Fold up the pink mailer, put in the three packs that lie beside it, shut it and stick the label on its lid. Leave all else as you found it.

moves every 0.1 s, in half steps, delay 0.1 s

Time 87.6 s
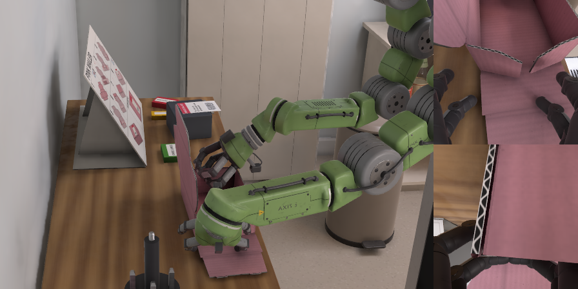C527 R495705615422561487521506402007t519486632i518509627m482509627r482498627e614666656 L506709553497571570600500504123t518568647i518429647m482454647r482549647e578652538

Lt500492501r500486500
Lt500493500i500506501r500487499
Lt500493500i500506500r500493499
Lt500493499i500505500r500502500
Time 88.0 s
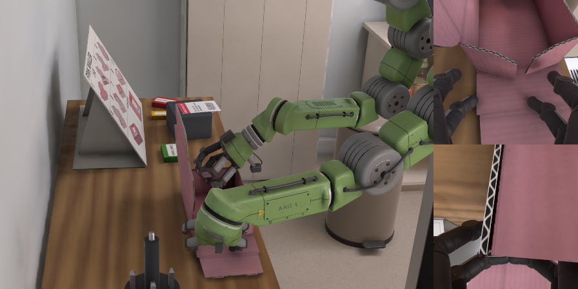C527 R495705615422561487521506402007t519486632i518509627m482509627r482498627e614666656 L506709553497571570600500504104t518558649i518438649m482456647r482535646e578652538

Lt500492499i500505500r500513501
Lt500491498i500505499r500515500
Lt500492499i500505500r500515500
Lt500495499i500505500r500515499
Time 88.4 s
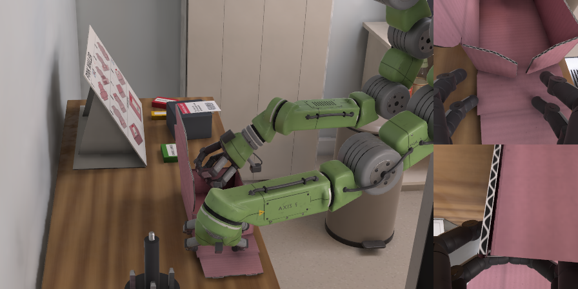C527 R495705615422561487521506402007t519486632i518509627m482509627r482498627e614666656 L506709553497571570600500504087t518548647i518445649m482456646r482545646e578652538

Li500505499r500510499
Li500505499r500502500
Li500504499r500495500
L504498501i500505499r500494501
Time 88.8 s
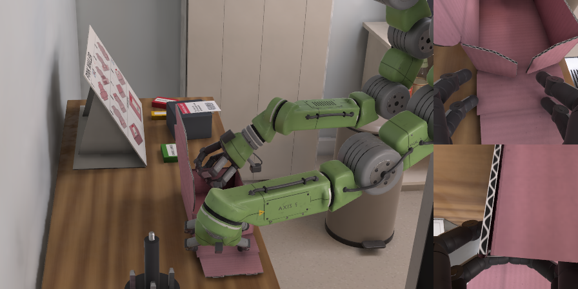C527 R495705615422561487521506402007t519486632i518509627m482509627r482498627e614666656 L506709553497571570600500504077t518544647i518451648m482456646r482555646e578652538

hold
hold
hold
R507508506506506499500t500511494i500498499m500492499r500501499 L511494505500494500500i500502499m500502498r500497500
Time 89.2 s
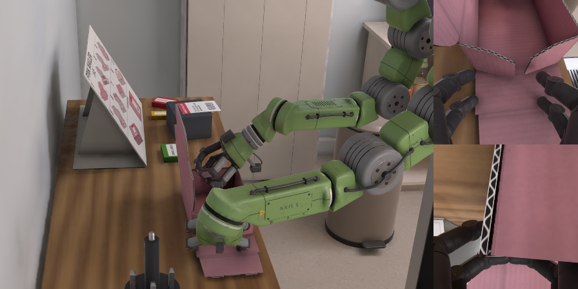C527 R495705615422561487521506402007t519486632i518509627m482509627r482498627e614666656 L506708553497571570600500504073t518544647i518455647m482456646r482550647e579652538

R509504506514508501500t500515490i500492495m500486494r500508494 L525492508500488500500t500498498i500503497r500495500
R509506506516506502500t500518487i500487491m500482490r500512490 L533496510500486500500m500500499r500495500
R505508503512502501500m500482490r500513490 L533500510500486500500m500499501r500495498
R503508503508502500500t499519487i500484490m500480489r500515489 L525502508502490500500t500498500i500503500m500504499r500496500
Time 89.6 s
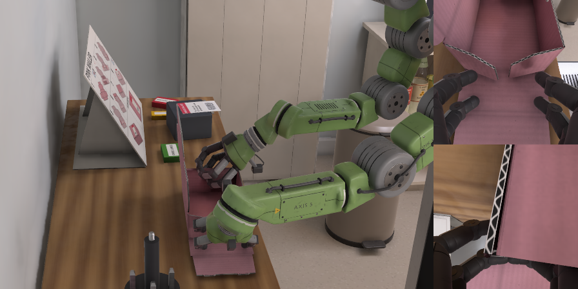C527 R496705616421560495518515403006t519488632i518509627m482508627r482497627e614666657 L511708554491571570599500513068t518542645i518458644m482457645r482546647e586655540

L515504506502494500500t500500499i500499500m500501499r500497498
L508502502r500499499
L502500500i500499500
hold
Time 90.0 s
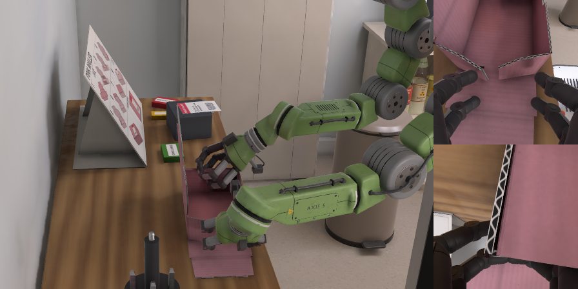C527 R496705616420560497517517403006t518488633i518509627m482507627r482497627e613666656 L514708555488571570599500517068t518542644i518458644m482459644r482542645e591657542

hold
L482504506500508500500
L468508515500516500500
L472506532
L487502548498504500500
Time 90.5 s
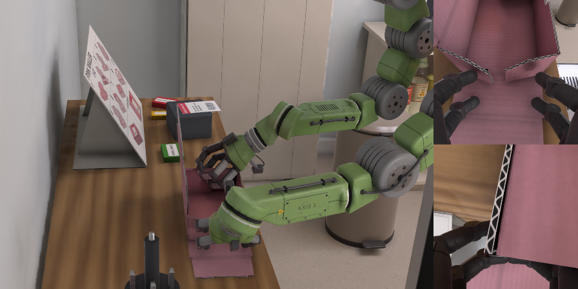C527 R496705616420560497517517403006t518488633i518509627m482507627r482497627e613666656 L510709556492570571599500511068t518542644i518458644m482458644r482542645e586655541

L497500557
L497498557t500500501
L499500549
L497500538i500499500
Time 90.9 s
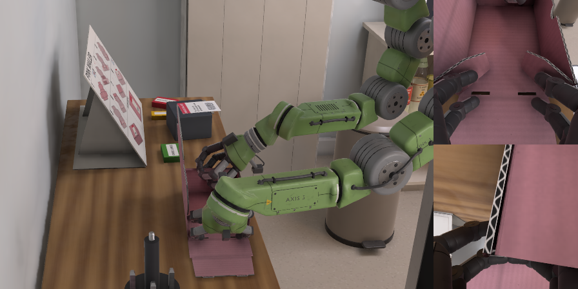C527 R496705616420560497517517403006t518487633i518509627m482507627r482497628e613666656 L508709567494571570600500509067t518541644i518459644m482458644r482542645e585656545

L498500526
L499498514i500498500
L501498506t500501500
Lt500502500
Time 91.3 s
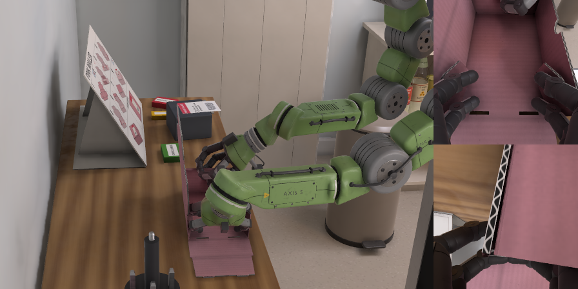C527 R496705616420560497517517403006t518487633i518509627m482507627r482497628e613666656 L507709572494571570600500509067t518542645i518459644m482458644r482542645e586656547

Li500498500
L500500498i500498500
L503500476
L505498450i500497500
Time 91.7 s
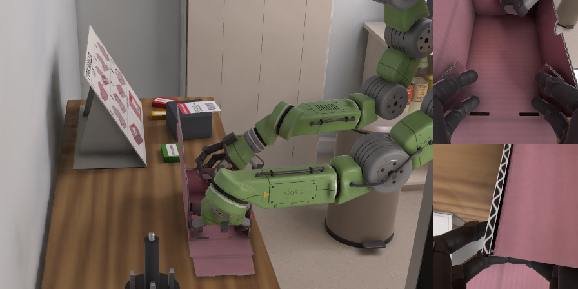C527 R496705616420560497517517403006t518487633i518509627m482507627r482497628e613666656 L507709573494571570600500509068t518542645i518458644m482458644r482542645e586656547

L508496432
L507492424500504502500t500501499
L507478426491518512500i500500499
L507466436482534525500t500499500i500501500
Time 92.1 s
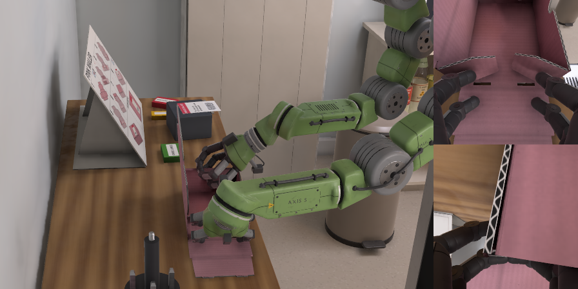C527 R496705616420560497517517403006t518487633i518509627m482507627r482497628e613666656 L509709559494571570600501508071t518543644i518456644m482458644r482542645e584655542

L505464454473550535500i500502500
L502470472468560540500
L503478478466564541500
L503486478466566539500
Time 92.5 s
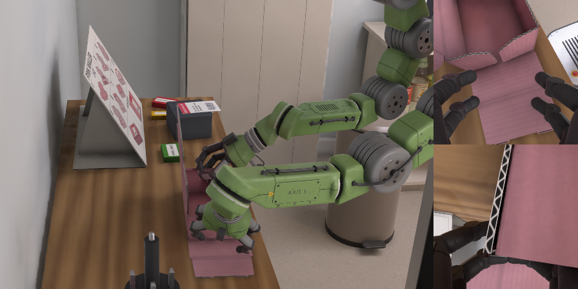C527 R496705616420560497517517403006t518487633i518509627m482507627r482497628e613666656 L510702548497581559594523474069t518542644i518457644m482458644r482542645e583652540

Re500498500 L503498478468568534500e497518512
L503510478468572530500
L501520478469574526500
L503524478470572522500
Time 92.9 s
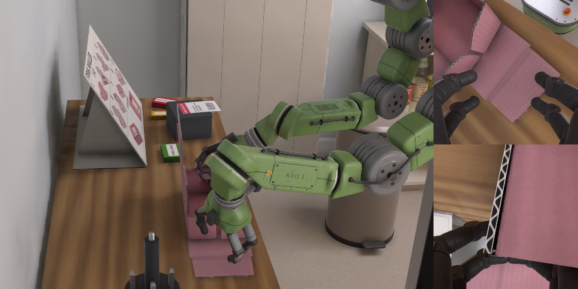C527 R496705616420560497517517403006t518487633i518509627m482507627r482497628e613666656 L510702542499592539560532426069t518542644i518458644m482458644r482542645e583656543

L505524481471564518500
L503518486476554517500
L502510492486532509500
L502504499495512503500
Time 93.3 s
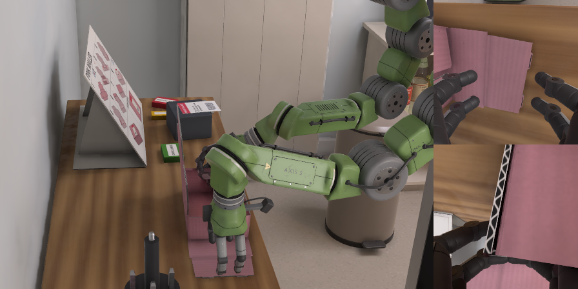C527 R496705616420560497517517403006t518487633i518509627m482507627r482497628e613666656 L511707538499598519514519403068t518542644i518458644m482458644r482542645e584660545

Ri499484489r499515489
hold
L500502500t500498496i500503496m500503496r500498496
L500520498496498501500t500493492i500505494m500505494r500492489
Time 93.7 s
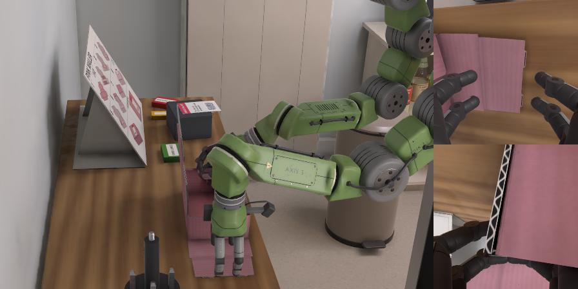C527 R496705616420560497517517403006t518487633i518509627m482507627r482497628e613666656 L511708537499598517508517402068t518542644i518458644m482458644r482542645e585661546

Ri499484489r499515489 L500540498492498500500t500492490i500505493m500505493r500495493
Ri499484489r499515489 L500544498490500500500t500496494i500504493m500504493r500496493
Ri499484489r499515489 L500536500488500499500t500499497i500504493m500504493r500497494
Ri499484489r499515489 L501520506490500500500i500504494m500503494
